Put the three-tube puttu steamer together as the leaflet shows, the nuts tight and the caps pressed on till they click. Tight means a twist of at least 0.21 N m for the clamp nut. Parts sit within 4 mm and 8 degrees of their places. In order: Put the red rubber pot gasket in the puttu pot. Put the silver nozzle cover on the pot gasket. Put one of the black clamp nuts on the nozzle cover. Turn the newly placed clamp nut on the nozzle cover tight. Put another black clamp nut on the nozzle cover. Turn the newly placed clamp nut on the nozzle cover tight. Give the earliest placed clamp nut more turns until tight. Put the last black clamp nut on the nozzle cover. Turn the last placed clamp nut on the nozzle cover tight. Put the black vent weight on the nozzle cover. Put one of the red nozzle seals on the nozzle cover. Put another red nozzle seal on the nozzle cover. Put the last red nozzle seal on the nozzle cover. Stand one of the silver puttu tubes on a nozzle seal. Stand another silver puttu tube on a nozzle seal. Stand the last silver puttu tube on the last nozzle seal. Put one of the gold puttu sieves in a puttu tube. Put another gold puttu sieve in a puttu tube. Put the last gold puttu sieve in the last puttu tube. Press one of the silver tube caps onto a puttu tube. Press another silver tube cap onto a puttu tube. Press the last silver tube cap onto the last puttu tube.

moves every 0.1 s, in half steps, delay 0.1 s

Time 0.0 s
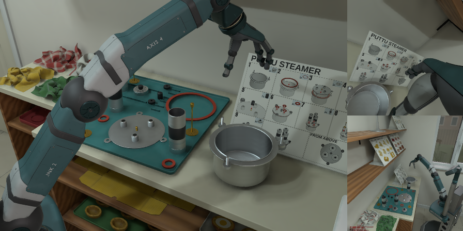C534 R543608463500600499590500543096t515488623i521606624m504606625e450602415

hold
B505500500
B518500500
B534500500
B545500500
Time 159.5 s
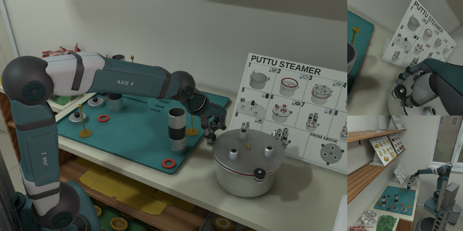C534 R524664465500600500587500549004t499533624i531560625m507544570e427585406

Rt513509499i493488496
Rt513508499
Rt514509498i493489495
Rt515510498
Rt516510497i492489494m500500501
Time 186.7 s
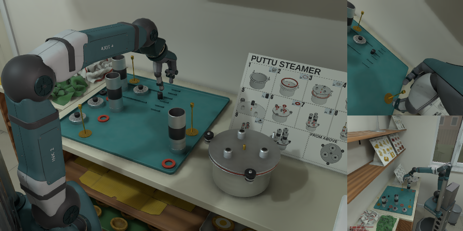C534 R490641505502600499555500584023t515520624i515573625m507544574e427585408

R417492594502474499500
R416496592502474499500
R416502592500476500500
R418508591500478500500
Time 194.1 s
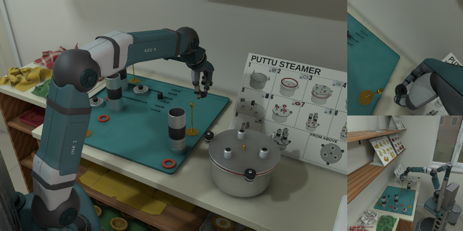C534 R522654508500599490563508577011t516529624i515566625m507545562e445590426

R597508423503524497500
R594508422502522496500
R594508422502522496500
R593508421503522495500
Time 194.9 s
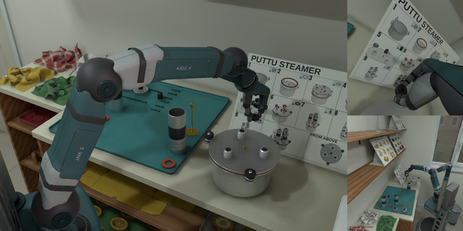C534 R560657478501600493584502554011t516529624i515566625m507545562e457594422

R559504443502512496500
R536502463500508497500
R517500480
hold
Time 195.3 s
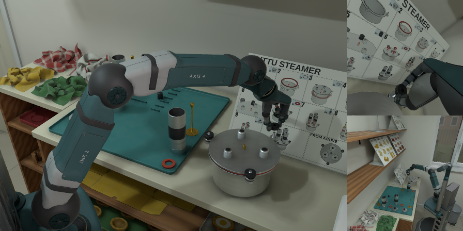C534 R571658468503600494589500546011t516529624i515566625m507545562e464596420

hold
hold
R500506500
R499512498
R499514498
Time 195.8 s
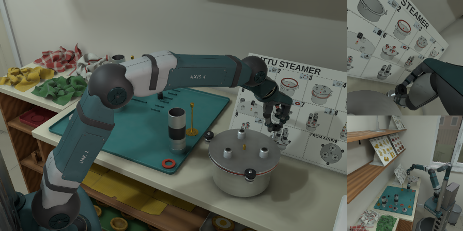C534 R571658467503600494589500546011t516529624i515566625m507545562e464597420

R500512500
R500508500t499511497
hold
hold
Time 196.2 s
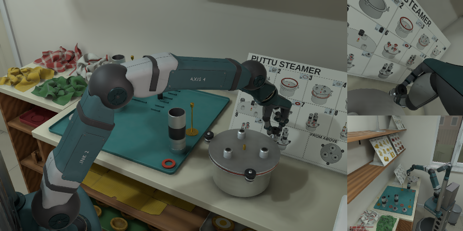C534 R571661467503600494589500546012t515528624i515565625m507545562e464597420

hold
R500502500
R500506500
R500510500
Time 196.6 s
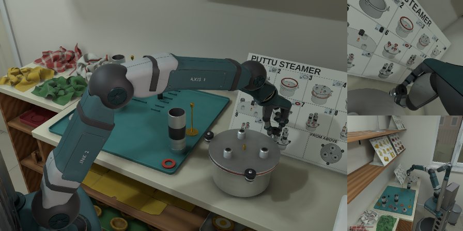C534 R571661467503600494589500546011t514529624i515565625m507545562e464597420

R500512500
R500508500
hold
hold
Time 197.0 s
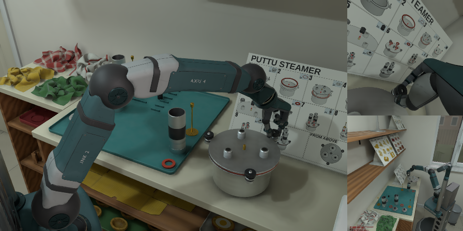C534 R570663467503600494589500546012t514528624i515565625m507545562e464597420

hold
Rt502511497
Rt501506499i501495499
Rt499500500i500500501
Rt500498500i500502500
Rt500496500i500504500
Rt500495499i500505499m500499503
Rt500497500m500499507
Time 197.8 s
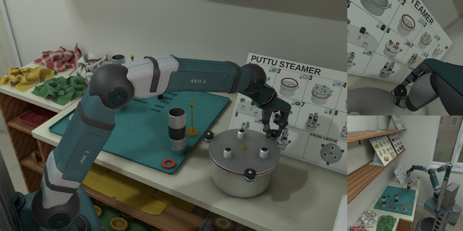C534 R570663467503600494589500546016t515525625i515568626m507545562e464597420

Ri500502500m500498507
Rm499500506
R502498499501504502500m499500505
R503494497505508503500t501500500m500501503
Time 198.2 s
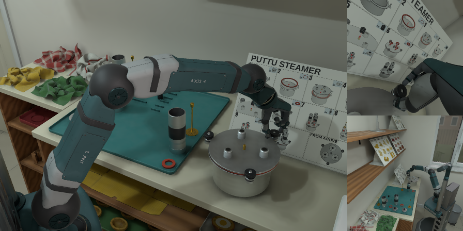C534 R570663467503600494589500546020t514522625i515572626m506543571e464597420

R503492497507512505500i500499500m500500502
R502494499508512503500m500500502
R505498490507512502500
R512500471504510502500
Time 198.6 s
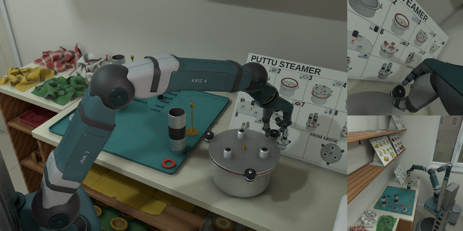C534 R571662467500600499592500539020t515522625i515571626m506543574e464597420

R523500472501508502500
R535502491
R526502509500500500500
R503502513
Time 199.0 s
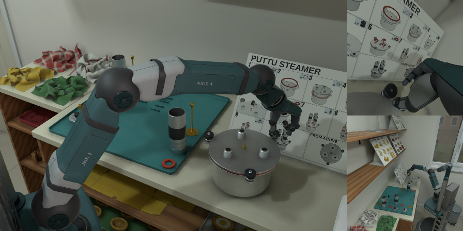C534 R576662464499600500594501534020t515522625i515571626m506543574e467598420

R483498515500496497500
R479498521499494498500t501501500
R483500526500494500500t503501500
R490500531500496500500t505503500
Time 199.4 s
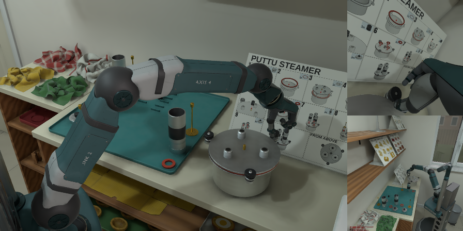C534 R574662466500600500593500537021t511521624i515571626m506543574e467598421

R498500531500496500500t507505500
R505500530500496500500t507508499
R489500515t505509499
R454498490t502509499
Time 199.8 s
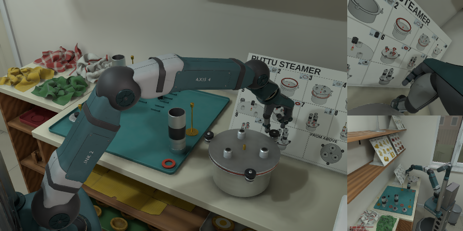C534 R573662473500600500592500540022t518520625i515571626m506543574e467599423

R448496477t499503500
R479498479500502500500t497498500
R512504484498504501500
R523502480498504501500
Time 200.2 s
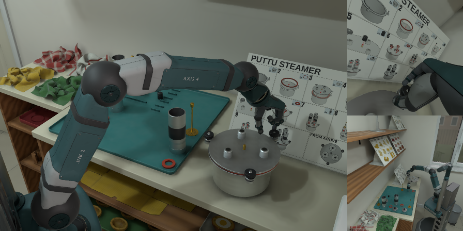C534 R566662469500600500592500539018t516524624i515571626m506543574e461595420

R516498473500506500500
R509500468500506500500
R504500468500506500500
R495500470i500496499
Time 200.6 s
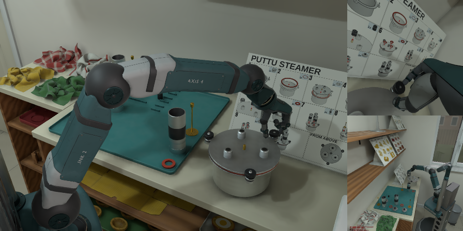C534 R569662464500600500593500536020t516523624i515574626m506543574e462595419

R512500484500504500500
R550500509
R555504523
R521504521500498500500i500501500
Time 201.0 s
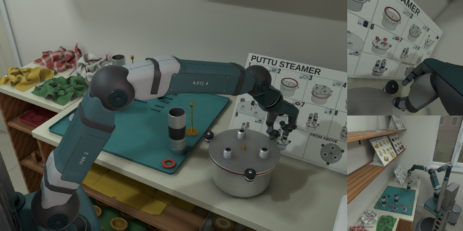C534 R575662463500600500594500534019t516523624i515570625m506543574e465597419

R485498516499496498500
R477498520499494498500
R486500526500494500500
R490500531500496500500t505502500
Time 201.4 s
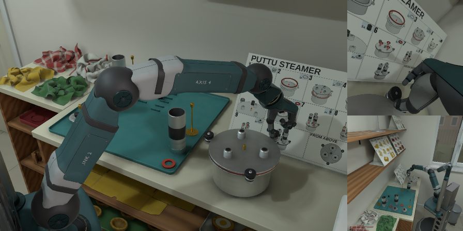C534 R574662467500600500593500537022t511520624i515571625m506543574e467598420

R496500532500496500500t506505500
R506502532500496500500t507507500
R491500514t505509499
R454500490t502509499
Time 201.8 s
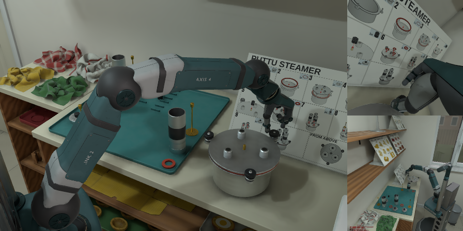C534 R573662473499600499592501540023t517519625i515571625m506543574e468599423

R445496477t499504499
R477498480500502500500t497499500
R512502484500504500500t497497500
R523502480500504500500
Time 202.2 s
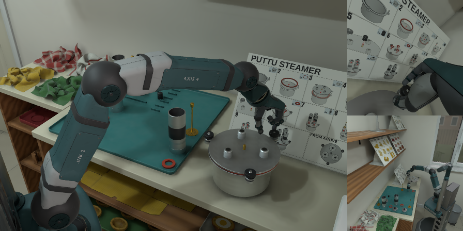C534 R566662469500600500592500539017t516525624i515572625m506543574e461595420

R514498474500506500500
R510500469500506500500i499498500
R504500468500506500500
R495500470i500496500
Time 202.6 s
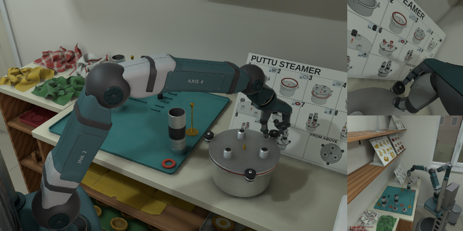C534 R569662465500600500593500536021t515523624i515574625m506543574e462595419

R511500485i500497500
R549502510500502500500
R555504523i500499500
R521504521500498500500i500501500
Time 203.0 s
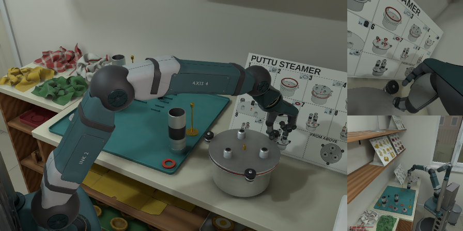C534 R575662463500600500594500534019t515523624i515570625m506543574e465597419

R486498515500496500500
R479498518500494500500t502501501
R486500526500494500500
R490500531t505503501
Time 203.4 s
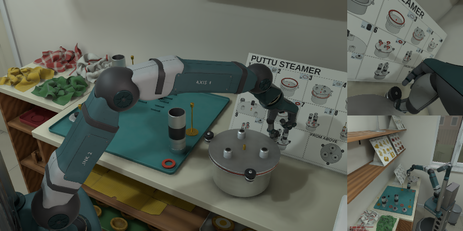C534 R574662467500600500593501537022t511519624i515571625m506543574e467598421

R496500532500496500500t506506500
R505502530500496500500t507508499
R489500515t505509499
R454498490t502509499
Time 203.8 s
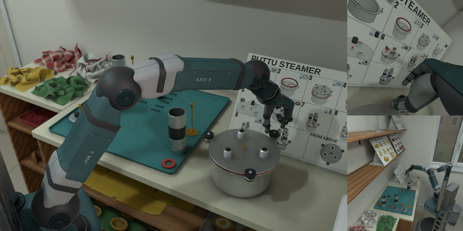C534 R573662473499600500592501540022t518520625i515571625m506543574e468599423

R446496475t499503499
R479498479t497499500
R512502484500504500500t497497500
R521502482
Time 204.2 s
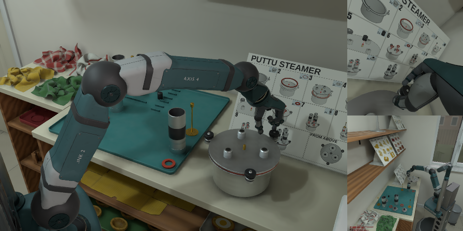C534 R566662469500600500592500540017t516525624i515571625m506543574e461595420

R514500474500506500500
R510500469
R504500468498506501500
R495500467i500496499
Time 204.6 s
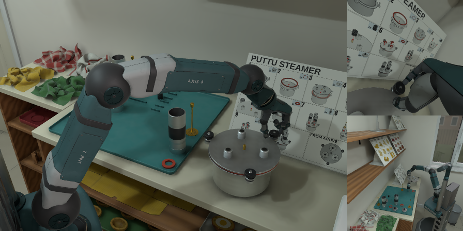C534 R569662464500600500593500536020t515523624i515573626m506543574e462595419

R503500479500504500500
R523502499
R529502509i500500501
Ri500501500
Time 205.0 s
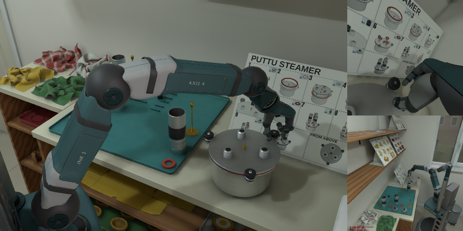C534 R572662462500600500594500534019t515523624i515570625m506543574e463596418

R504498502
hold
hold
hold
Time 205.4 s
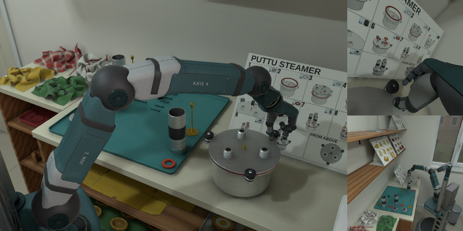C534 R573662462500600500594500534019t515523624i515571625m506543574e465597419

R518500505
R533500513
R519502515500498500500
R491500514
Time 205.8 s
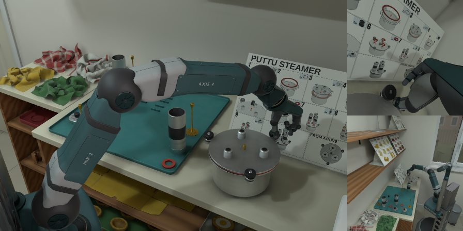C534 R577662464499600500594501534020t515522624i515571625m506543574e468599420

R478498517500496500500
R481500524500494500500
R488500529t504501500
R492500531500496500500t507503500
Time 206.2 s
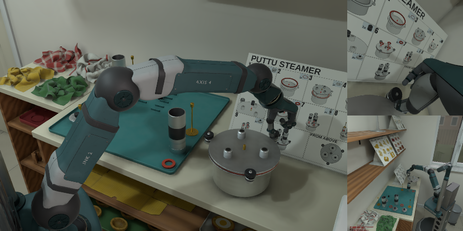C534 R574662467500600500593500537023t510519624i515571625m506543574e467598421

R501502531500496500500t508506500
R503502527500496500500t507509500
R473502503t504510499
R443500481t502508499
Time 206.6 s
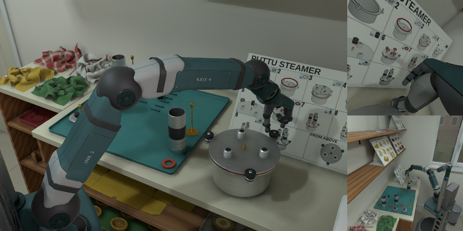C534 R573662473499600500592501540020t518522625i515571625m506543574e468599423

R458496476502502499500t498500500
R498498483t497497500
R522502483498504501500
R520500477500506500500t498498500
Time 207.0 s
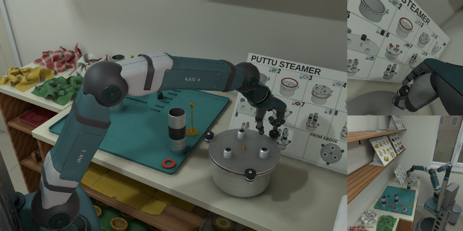C534 R567662469500600500592500539018t517524624i516571625m506543574e461595420

R512500471500506500500
R506500471500506500500i499498500
R498500470
R499500474500504500500
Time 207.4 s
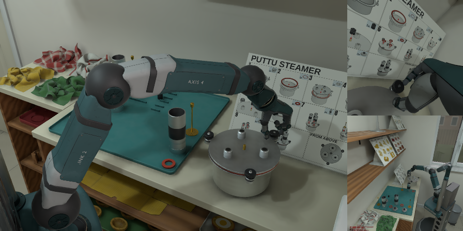C534 R569662463500600500594500535020t515522624i515572625m506543574e462595419

R530500498i500499500
R560502519
R541504522498498501500
R502502517500496500500
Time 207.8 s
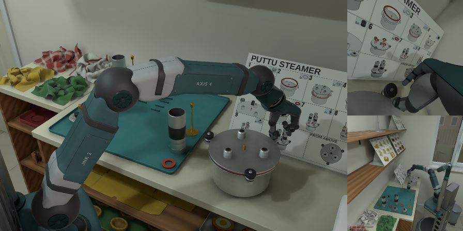C534 R575662463500600500594500534020t515522624i515571625m506543574e467598420

R478496517
R480500523502496499500
R488500529500494500500t504501500
R494500532500494500500t506504500
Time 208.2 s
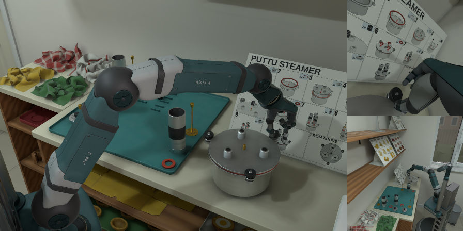C534 R573662467500600500593500537023t510519624i515571625m506543574e467598421

R501502531500496500500t507506500
R503502524t506509500
R473500503500498500500t504510499
R443498481t501509499
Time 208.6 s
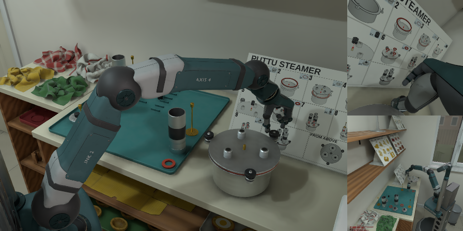C534 R573662473500600500592500540021t518521625i515571625m506543574e467599423

R458496476t498501500
R498500483500504500500t497497500
R524504485
R520500477500506500500
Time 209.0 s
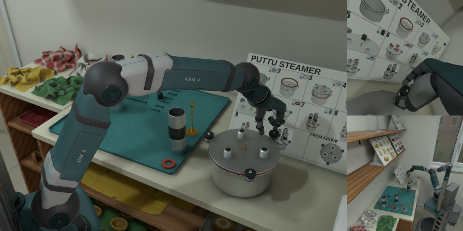C534 R567662469500600500592500539018t516524624i515571625m506543574e461595420

R510498469500506500500i500499500
R505500469500506500500
R499500469
R500500476500504500500i501497500
